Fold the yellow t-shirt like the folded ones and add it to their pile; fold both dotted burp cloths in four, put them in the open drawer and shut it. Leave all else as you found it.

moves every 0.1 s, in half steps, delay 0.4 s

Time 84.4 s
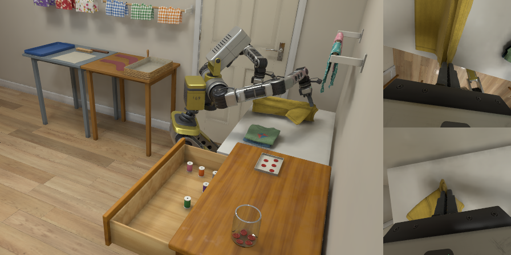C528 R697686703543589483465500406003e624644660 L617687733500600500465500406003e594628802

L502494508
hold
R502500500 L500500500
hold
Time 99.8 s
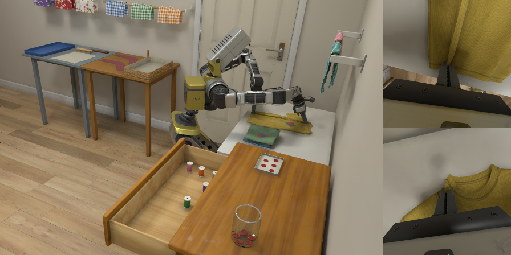C528 R693718700545588484466500406004e626657652 L614719729500600500466500406003e603641796

R499508496
L500504498
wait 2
R501500494500500502500 L497496497
R500488492 L497484495
R499474488498500502500 L496472493500502498500
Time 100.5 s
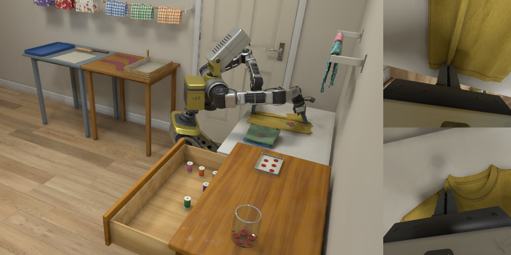C528 R693718700545588484466500406004e626657652 L614719728500600500466500406003e604642796

R497462486498500502500 L496464491
R497458484 L493460487
R496460482 L493460485
R496462480 L492460483498500502500
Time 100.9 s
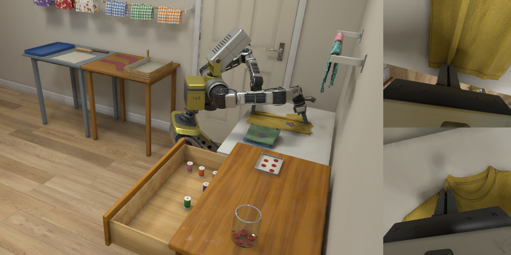C528 R693714698544588484466500406004e626656650 L613715727501600500466500406003e603640796

R493462479 L491462479
R493464479 L491464477
R493464477 L490464475
R492466475 L490466475e494476481
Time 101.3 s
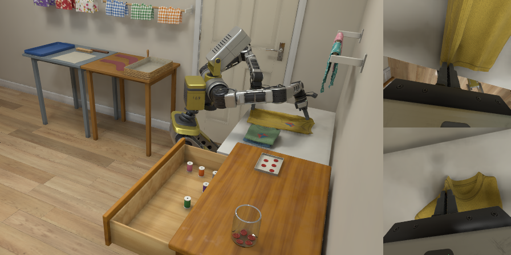C528 R692706694543589484466500406004e624652647 L612706724500600499466499406003e602636794

R492466473 L490468475
R490470474 L490470474
R490470472 L490472472
R489472470 L489472468
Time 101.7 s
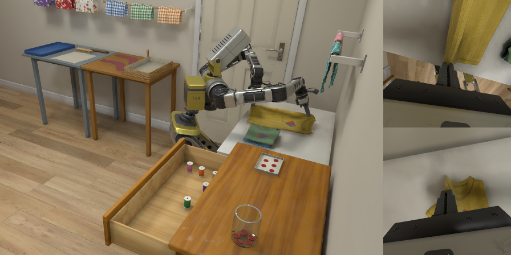C528 R691699690543589484466500406004e622648642 L610700719500600500466499406003e601632790

R489472468 L486472466
R488476466 L487474468
R488478466 L489478468
R488478466 L488478466
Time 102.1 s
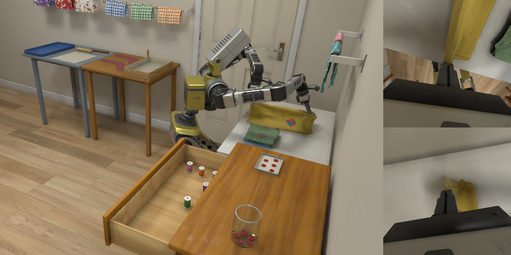C528 R688692684543589484466500406004e620645636 L608693713500600500466500406003e601629785

R488480466 L488480464
R489484468 L487484468
R490486472 L490488474
R493490479 L493490479
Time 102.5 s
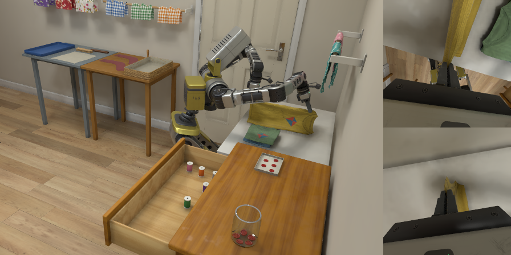C528 R686687677543589484466500406004e616644630 L605688706500600500466500406003e600627778

R495494485 L495492485
L496496493
R500498498
hold
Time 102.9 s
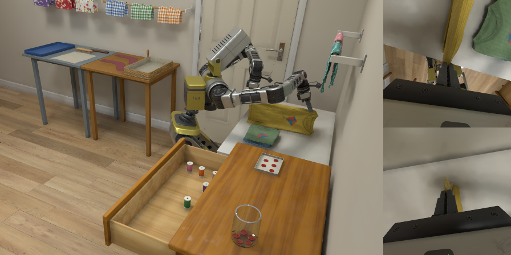C528 R684684671543589484466500406004e614643625 L603685700500600500466500406003e600625772

hold
hold
hold
hold
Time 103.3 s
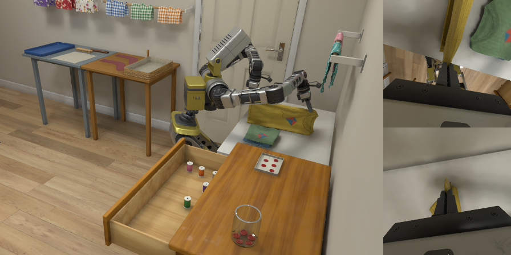C528 R683684670543589484466499406004e613643624 L603685699500600500466499406003e600625771

hold
hold
hold
hold
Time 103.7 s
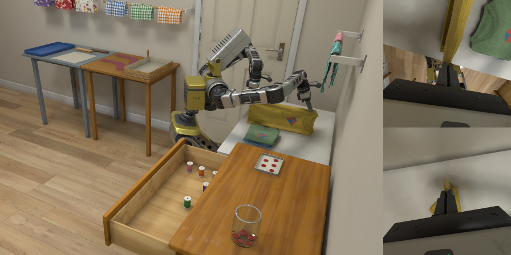C528 R683684670543589484466500406004e613643624 L603685699500600500466499406003e600625772

hold
hold
hold
hold
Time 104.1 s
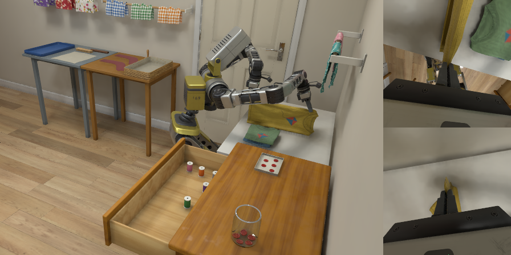C528 R683684670543589484466500406004e613643624 L603685699500600500466499406003e600625772

hold
hold
hold
hold
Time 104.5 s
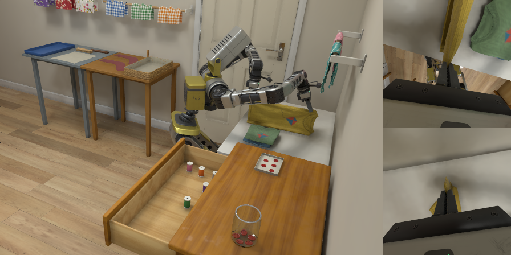C528 R683684670543589484466500406004e613643624 L603685699500600500466499406003e600625772

hold
R503506505 L501508506
R505512513 L505514513
R509520523 L509522521e502502516
R510524526500500498500 L510526525502500500500e502504518
R510528526 L510530526e505510521
R510528526 L508530525e505512523
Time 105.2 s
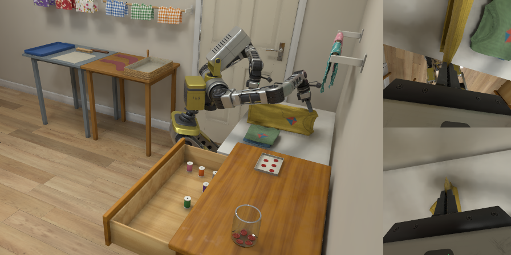C528 R684685670543589484466500406004e614643625 L603686700500600500466500406003e600626773

R510530526 L508530527
R508530527 L508530527
R510530525 L510530526
R510532525e511506522 L510530526
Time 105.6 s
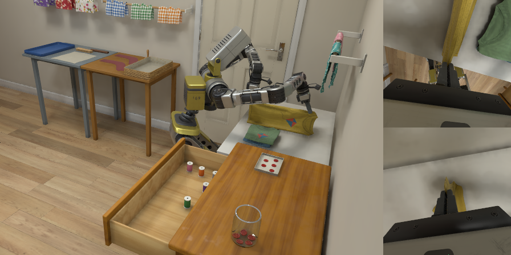C528 R686690676544588484466500406004e617645629 L605691705500600500466500406003e601627777

R510532525 L510530526
R510530526 L510530526
R510530526 L508530527
R510528526 L508530527
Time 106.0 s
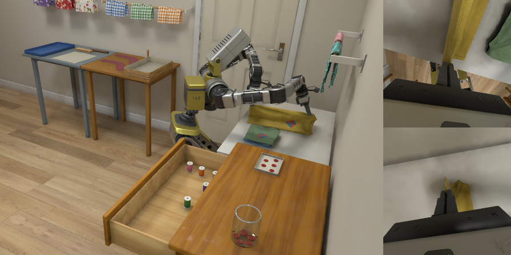C528 R688696681544588484466500406004e619647634 L607698711500600500466500406003e602630782

R510528526 L510528526
R510530526 L510528526
R510530528 L510528526
R510528528 L510530526
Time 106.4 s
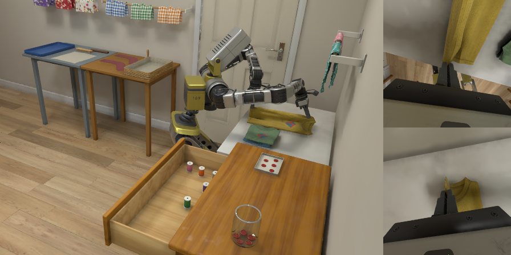C528 R690703687544588484466500406004e622650639 L609704716500600500466500406003e603634787

R510528526 L510530528
R510528526 L508528527e497508521
R510524525 L507524523
R507522521 L507520521
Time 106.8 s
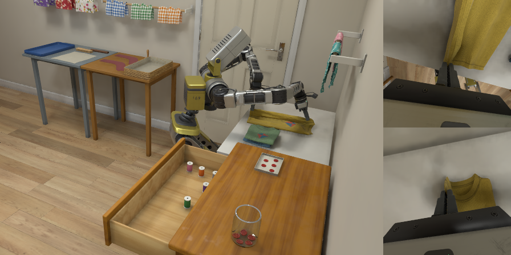C528 R692709693544588484466500406004e624653646 L611710722500600500466500406003e603637792

R505516515 L506516517
R504512509 L505510511
R501506506 L501506506
L500502502
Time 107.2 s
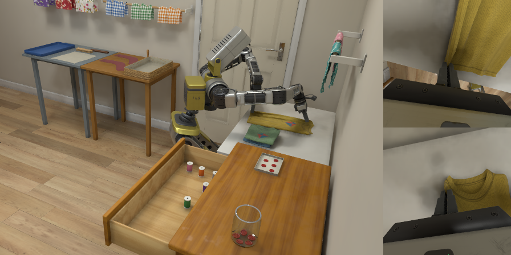C528 R694715698544588484466500406004e626656651 L613716727500600500466500406003e603639796

hold
hold
hold
hold
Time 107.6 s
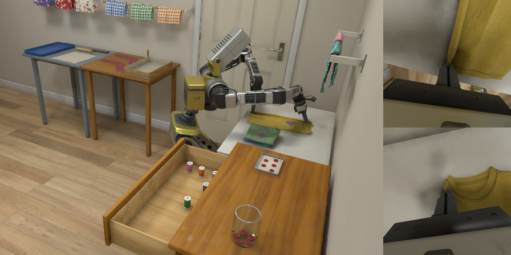C528 R694717700544588484466500406004e626657653 L614718730500600500466500406003e603640797

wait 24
R504500507502500500515 L504498507500500500516
R508496517502500500527 L508496517500500498527
R510492526 L510492526
R509486533500500500504 L511486530500500500504
R507472523 L509470523
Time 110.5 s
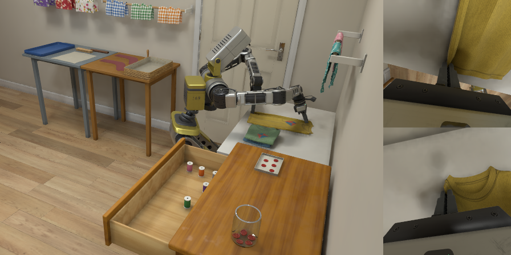C528 R695716701544588484466500406018e626657653 L614718730500600500466500406015e602640797

R505456511500500500503 L505456511500500500504
R500448502 L500450502500498500500
R498452498502502502503 L502452500500496500500
R494454493505506503500 L503456497500492500500e489476498
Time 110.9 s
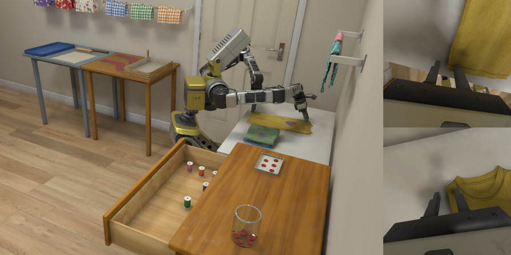C528 R697712706544588484465500406038e627657659 L616713736500600500466500406038e600639803

R489458488505508505503 L505458495500490500506e490476494
R482460484505508505500 L509460494500490500500e492480492
R477464479505508505503 L510462492500490500503e495484489
R474464473505508505500 L513464487500490500500e499484486
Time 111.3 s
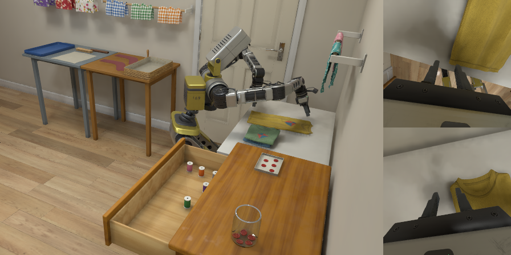C528 R696703706543589485464502407041e626652659 L616704735501600500469500405038e597635804

R471466470505506505500 L515468486500490500500
R471472470505506505500 L515474486500490500500
R473478471503506503503 L511478487500492500503
R478484476503504503500 L510482490500494500500
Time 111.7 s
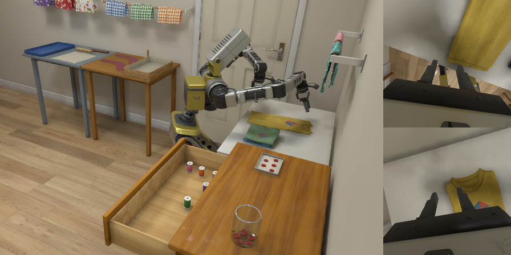C528 R691694701538591486458504409047e624648653 L619695733501600500477500403047e596631802

R484488483 L508488492
R490494490500502502500 L505496497500498500500
L502500500
hold
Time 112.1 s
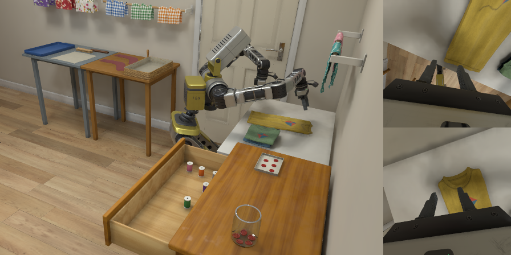C528 R685689695536593488455506411050e622645645 L622690731501600500482500402050e596629798

L500500500
hold
R497502495504506501500 L506500501500494500500
R489502486509514502500 L514500499498486502500
R481502478513520503500 L524502497497478503500
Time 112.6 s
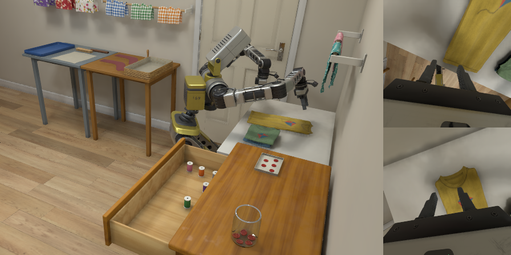C528 R684689694535593487454505411050e622645644 L622690730500600500483500402050e596629798

R476502475515526503500 L528502498497472503500
R474504475515528503500 L530502497497470503500
R474506475515528505500 L530502495497472503500
R472506477515528505500e486500466 L529502493497472503500e505498485
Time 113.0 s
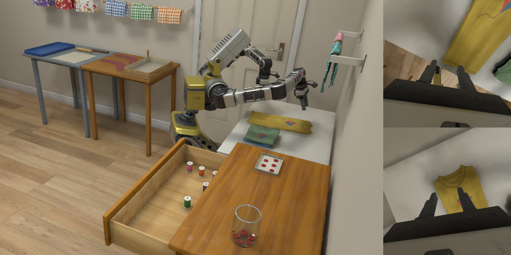C528 R682689692533594490446510416050e621645640 L625690730499600499492499400050e597630797

R473504479515528505500 L527502494497470503500
R474504483517528504500 L527502492497470503500
R474506483517528504500 L529504492497470503500
R472506486515528505500 L528504490497470503500
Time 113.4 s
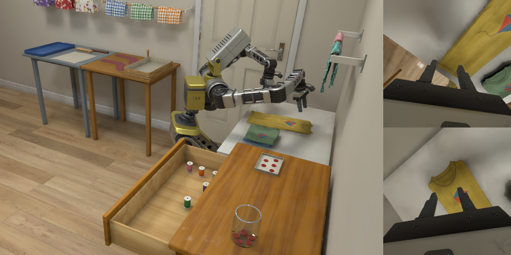C528 R677690687529596494430517431050e618646632 L631691729497600496513496401050e598630795

R473504490515528505500 L526504490498470502500
R474506492515528505500 L526504490498472502500
R474506492516530507500 L524504489497472503500
R474506493516530507500 L524504487495470503500
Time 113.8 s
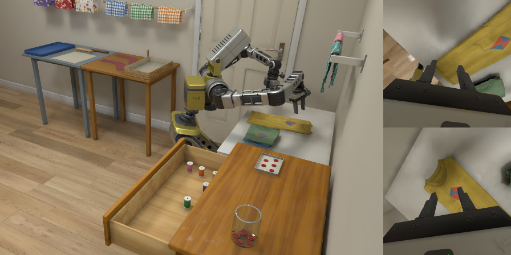C528 R671691683525597500417522449050e615647625 L637691728496600493535495407050e600631792

R473506498514528507500 L524504487495470505500
R471506498512528510500 L523506485497470507500
R471506498513528511500 L523506485497470507500
R469508501511528512500 L523508483495470505500
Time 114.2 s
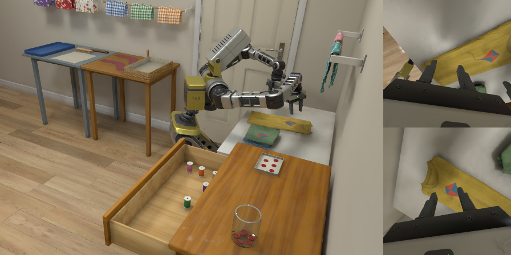C528 R665692681522597507406523474050e612649619 L643692725496599489557494418050e602633789

R468508503511528512500 L520508481495470505500e506504480
R466508503513528511500 L520508479495470507500
R466508503513528511500 L520506477495470507500
R467510507511528512500 L520510479495470507500
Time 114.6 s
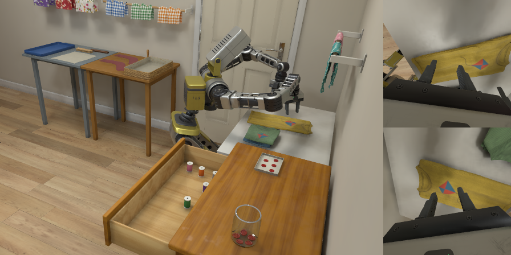C528 R659694681517598511402518493050e610650616 L647693722494599486572495431050e604635784

R467510509511528512500 L520510479495470507500
R469508509510524510500 L518510480497474505500
R473506508510520508500e490498490 L515508482497478505500
R479504509508516507500e488484492 L509506486497482505500
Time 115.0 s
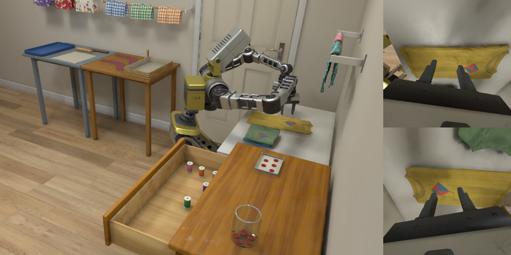C528 R651696683511598517402508517050e608652613 L652695717492598481587498451050e606637779

R487504507505512505500e487472495 L506504490498488502500
R495502503e492476500 L503502493500494500500
Re498492500 L502500498
hold
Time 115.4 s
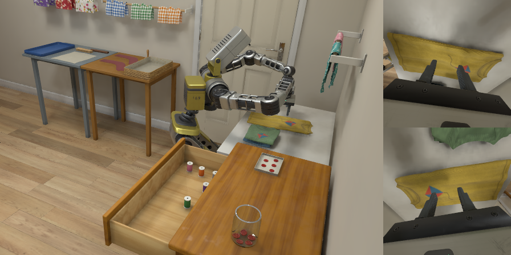C528 R646697684509597522405502531050e605651610 L655697714491597478593500464050e607639776

hold
hold
hold
R500502500e500494498 L500502500e500494502
